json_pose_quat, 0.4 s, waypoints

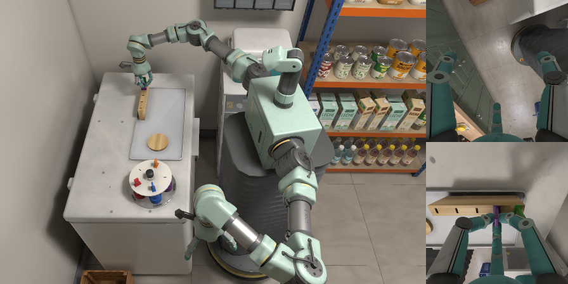R 502 -565 115, 0 0 -100, -67 -74 0, 5, tips 0 -12 146, 9 5 146, -9 5 146. L 359 361 289, 0 0 -100, 0 -100 0, 142, tips 0 82 147, 71 -41 147, -71 -41 147. Base. Camera 455 731 1275, -15 -59 -79, -98 21 3
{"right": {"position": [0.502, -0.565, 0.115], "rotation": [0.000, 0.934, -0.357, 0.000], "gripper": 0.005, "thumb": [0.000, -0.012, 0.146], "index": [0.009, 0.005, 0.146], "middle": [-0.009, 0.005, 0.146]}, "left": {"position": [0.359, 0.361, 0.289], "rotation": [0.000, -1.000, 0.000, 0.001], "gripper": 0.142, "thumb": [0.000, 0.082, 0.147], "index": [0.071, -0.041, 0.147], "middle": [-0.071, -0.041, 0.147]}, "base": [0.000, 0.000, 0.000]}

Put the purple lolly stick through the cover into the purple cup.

{"right": {"position": [0.501, -0.558, 0.177], "gripper": 0.000, "thumb": [0.000, -0.005, 0.143], "index": [-0.001, -0.001, 0.141], "middle": [-0.002, 0.001, 0.142]}}
